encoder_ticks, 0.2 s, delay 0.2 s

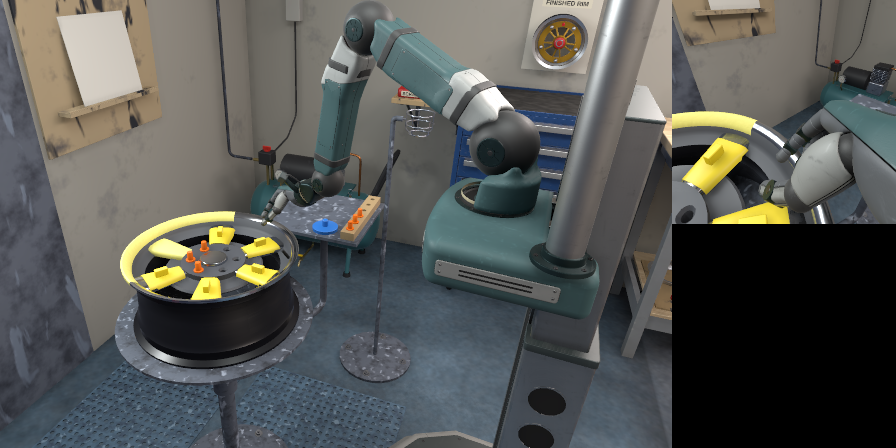R joints 17 56 115 -43 56, 627 -133 100, 56 35 -75, 53 -85 0, 14, tips 15 26 124, 15 68 125, 6 44 74. Torso joints 725. Base. Camera 1 873 698, 34 -82 -46, -92 -40 2
2239,2680,3352,1554,2685,14,15,26,124,15,68,125,6,44,74,725,0,0,2048

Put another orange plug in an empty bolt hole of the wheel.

2379,2670,3435,1485,2679,15,16,26,124,15,68,125,6,44,74,725,0,0,2048
